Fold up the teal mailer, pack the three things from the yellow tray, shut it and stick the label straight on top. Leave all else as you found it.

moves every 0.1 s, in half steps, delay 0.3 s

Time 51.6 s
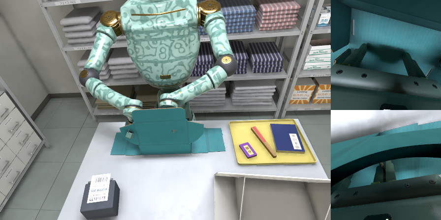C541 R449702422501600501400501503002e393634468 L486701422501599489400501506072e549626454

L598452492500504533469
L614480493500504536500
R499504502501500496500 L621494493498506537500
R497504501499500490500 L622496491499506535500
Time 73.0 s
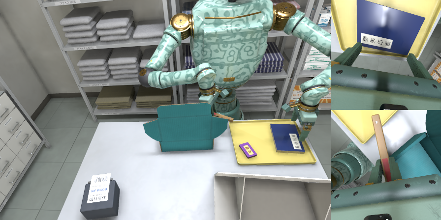C541 R532680436520598491454502411018e461644473 L622691413501600499517500599110e673632463

R416506505501460503500
R437504505499480502500
R460502503
R483500501
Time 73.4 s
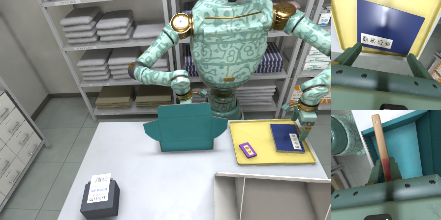C541 R509682437522598500493501400018e447641487 L622691413501600499517500599110e673632463

hold
R500498500
hold
R500506500
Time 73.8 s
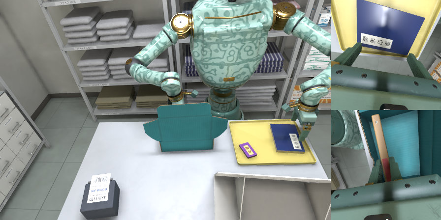C541 R501683438522598500498501400018e443639492 L622691413501600499517500599110e673632463

R500522500
R501540498
R499560497
R499568497
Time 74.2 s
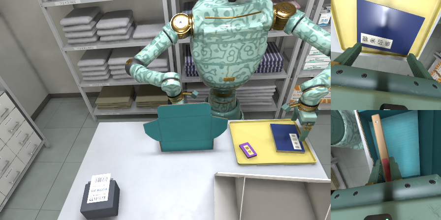C541 R501684437522598500498501400018e443640492 L622691413501600499517500599110e673632463

R499564497
R499554497
R498540499
R500526500500500500516
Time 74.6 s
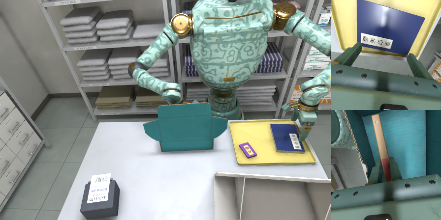C541 R501697437522598501498501400018e445645494 L622691413501600499517500599110e673632463

hold
R499502502
hold
hold
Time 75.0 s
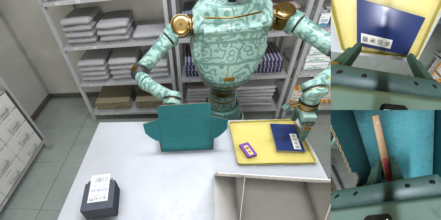C541 R501705436522598501498501400034e447650496 L622691413501600499517500599110e673632463

hold
R500486500
R500462500
R502432501500502500500
R504402501500506500500e483460482
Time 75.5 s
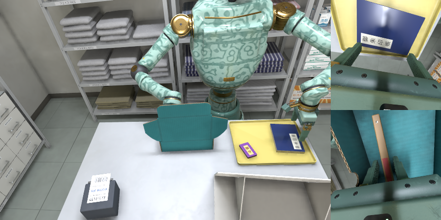C541 R501705436522598501498501400034e447650496 L622691413501600499517500599110e673632463

R522396500500516500500e492462471
R560416499500530500500
R595450497500540500500
R615480496501544498500
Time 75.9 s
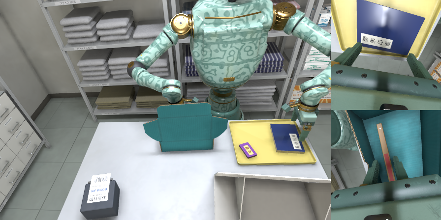C541 R502688436522598499494501400034e445644493 L622691413501600499517500599110e673632463

R622496496501546498531
R625500495500546500500
R623502494500544500500e592514431
R624502490499544497500e601512437
